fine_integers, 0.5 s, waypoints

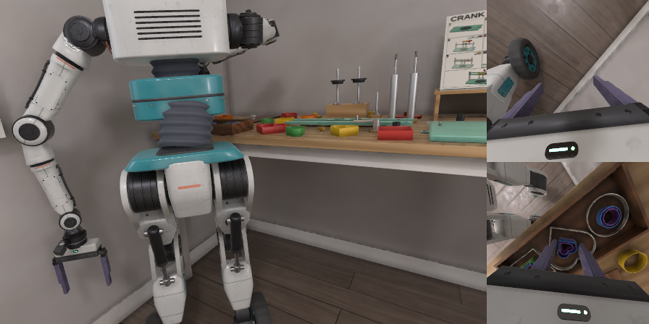R 336 -101 857, 0 0 -100, 100 -1 0, 55. L 40 401 361, 0 0 -100, 0 100 0, 128. Base. Camera -868 -26 988, 95 -17 -26, -20 -98 -7
33562,-10114,85731,22364,22040,-56,5538,4050,40090,36078,-22,31413,1,12800,0,0,0

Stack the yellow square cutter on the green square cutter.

33520,-10336,87672,22465,21942,-65,8313,4037,40058,36075,-21,31412,-1,12800,-14,6,-1
